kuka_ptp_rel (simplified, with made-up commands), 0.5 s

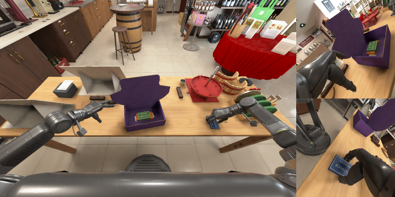R joints 27 60 -37 61 106 -80 -107, 370 -464 815, 0 0 -100, 5 100 0, 56, tips 15 12 124, 23 82 126, 6 82 125, -10 41 59, -21 40 53. L joints -19 64 -3 128 56 -30 0, 365 251 947, 28 -20 -94, -77 54 -34, 96, tips 16 12 123, 24 -105 125, 7 -106 125, -10 -40 66, -22 -39 59. Torso joints 379. Base. Head 0 52. Camera 66 -1 1464, 62 0 -78, 0 -100 0

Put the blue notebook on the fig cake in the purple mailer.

R: PTP_REL {A1 1.05, A2 6.80, A3 0.69, A4 9.68, A5 3.44, A6 -1.79, A7 7.02}
R: GRIP(41.1)
R: SET_ring({ring_x -0.7, ring_y 2.0, ring_z -2.2})
R: SET_little({little_x -0.5, little_y 1.0, little_z -1.8})
L: PTP_REL {A1 0.00, A2 -0.05, A3 -0.10, A4 -0.09, A5 -0.02, A6 0.08, A7 -0.09}
L: GRIP(95.8)
